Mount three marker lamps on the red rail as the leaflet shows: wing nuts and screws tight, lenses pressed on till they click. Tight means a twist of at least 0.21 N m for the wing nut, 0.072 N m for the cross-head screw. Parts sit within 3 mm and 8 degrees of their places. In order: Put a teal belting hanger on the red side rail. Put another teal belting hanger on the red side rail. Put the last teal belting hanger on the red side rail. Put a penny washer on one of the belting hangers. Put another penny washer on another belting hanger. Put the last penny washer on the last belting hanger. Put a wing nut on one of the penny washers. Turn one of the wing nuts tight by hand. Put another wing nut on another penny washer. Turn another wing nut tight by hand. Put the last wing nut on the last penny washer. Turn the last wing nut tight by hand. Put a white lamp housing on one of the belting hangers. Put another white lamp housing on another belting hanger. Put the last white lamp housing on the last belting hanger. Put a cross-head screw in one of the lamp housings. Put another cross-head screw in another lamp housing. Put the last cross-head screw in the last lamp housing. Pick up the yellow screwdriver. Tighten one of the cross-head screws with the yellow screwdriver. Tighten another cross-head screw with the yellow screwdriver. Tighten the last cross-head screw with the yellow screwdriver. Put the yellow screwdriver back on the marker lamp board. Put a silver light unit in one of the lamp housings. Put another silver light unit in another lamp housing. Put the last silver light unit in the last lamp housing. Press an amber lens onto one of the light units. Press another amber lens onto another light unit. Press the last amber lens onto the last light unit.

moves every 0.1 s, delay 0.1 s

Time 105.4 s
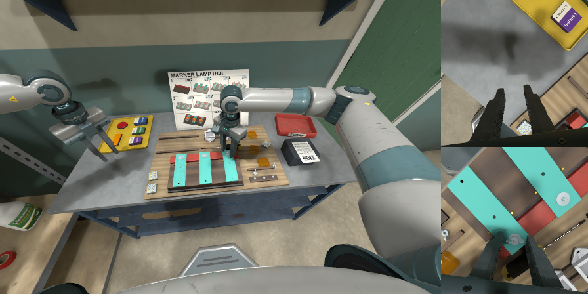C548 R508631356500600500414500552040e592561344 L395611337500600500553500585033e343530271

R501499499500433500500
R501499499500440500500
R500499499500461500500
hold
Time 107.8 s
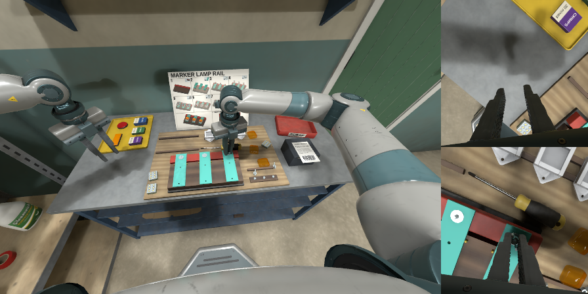C548 R508631356500600500597500526012e592567344 L395611337500600500553500585033e343530271

R501499499500567501500
R501500499500567501500
R501500499500563501500e499506499
R501500499500544500500
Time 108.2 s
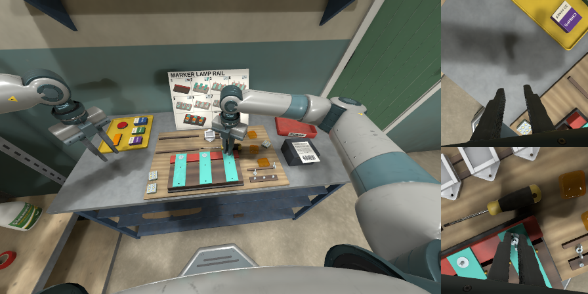C548 R508631356500600500584500445012e591570343 L395611337500600500553500585033e343530271

R501499499500480500500
hold
hold
hold
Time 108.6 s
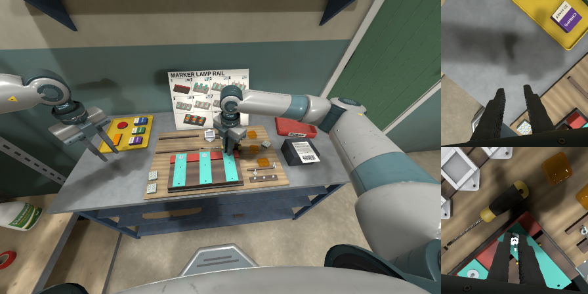C548 R508631356500600500580500440013e592570343 L395611337500600500553500585033e343530271

hold
R501499499500500500517
hold
hold
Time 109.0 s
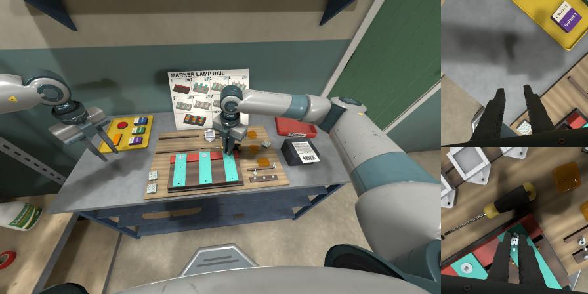C548 R508631356500600500582500443017e592570343 L395611337500600500553500585033e343530271

hold
R501492499
R501478499500499500500
R512472492500494500500
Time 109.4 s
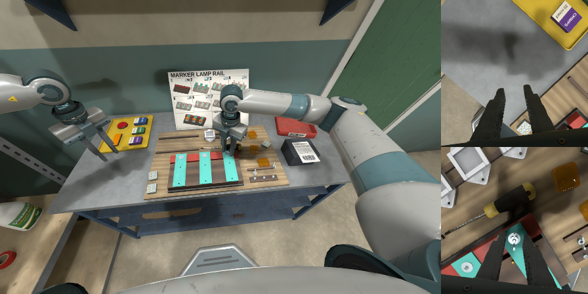C548 R508629356500600500582500443029e591569343 L395611337500600500553500585033e343530271

R531478479500487500500
R548489468500481500503
R554495464500479500500
R552500465500479500500
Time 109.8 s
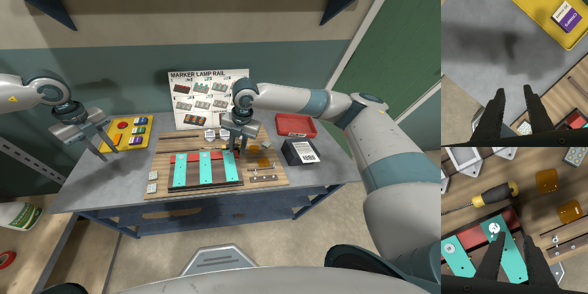C548 R521622347500600501592501461032e606565338 L395611337500600500553500585033e343530272

R547505468500479500500
R539512473499482499500
R528520481499488499500
R516526488
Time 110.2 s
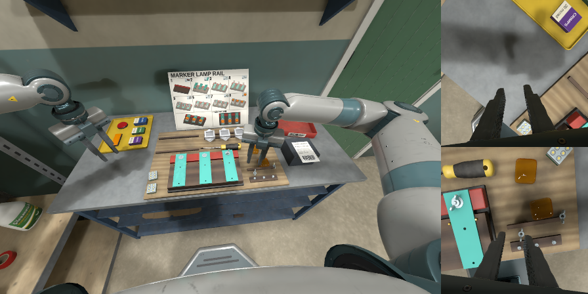C548 R535625338500600501598501481032e618566331 L395611337500600500553500585033e342530272

R508529495
R503524497
R501513499
hold
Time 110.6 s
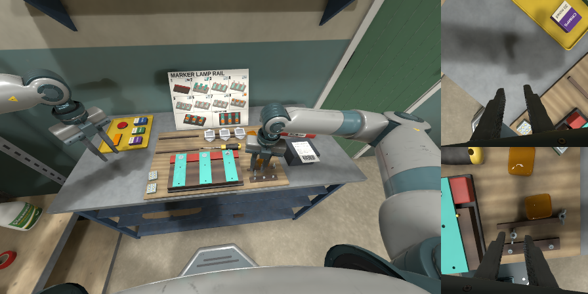C548 R538635336500600500599500484032e622572327 L395611337500600500553500585033e343530272

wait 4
R500499499
hold
hold
R500500499
hold
hold
R500502499500500500484
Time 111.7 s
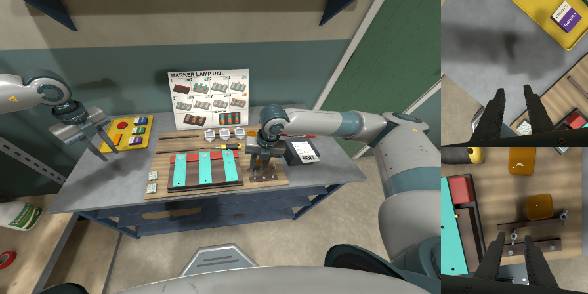C548 R537635336500600500599500484032e622572327 L395611337500600500553500585033e343530272

R499506499
R499510499
R500512499
hold
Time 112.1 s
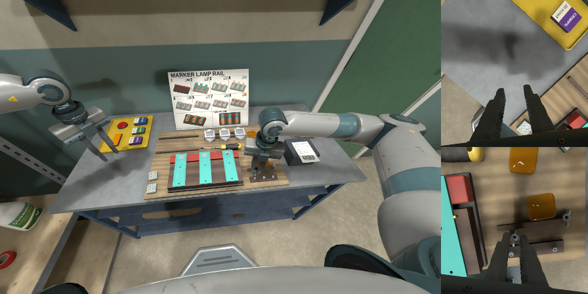C548 R537638336500600500599500484016e621573327 L395611337500600500553500585033e343530272

R501503499
hold
R500500499500500500483
hold
hold
